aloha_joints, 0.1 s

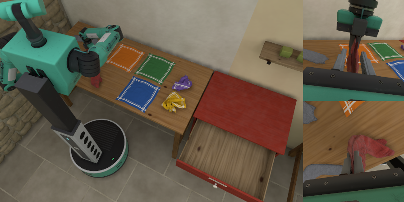R joints 72 -4 -110 68 -100 66 -72, 535 125 1004, -1 0 -100, -50 -87 1, 4. L joints -20 30 -23 111 5 1 14, 467 169 1047, 85 -50 -15, -50 -86 1, 34. Torso joints 938. Base. Camera -537 -849 2385, 48 20 -85, 34 -94 -4
[-0.342, 0.532, -0.397, 1.935, 0.082, 0.023, 0.246, 0.31, 1.253, -0.076, -1.928, 1.190, -1.753, 1.161, -1.262, 0.04, 0.938, 0.000, 0.000, 0.000]

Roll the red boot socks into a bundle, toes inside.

[-0.342, 0.534, -0.398, 1.938, 0.082, 0.015, 0.246, 0.31, 1.253, -0.076, -1.928, 1.191, -1.753, 1.161, -1.260, 0.00, 0.938, 0.000, 0.000, 0.000]
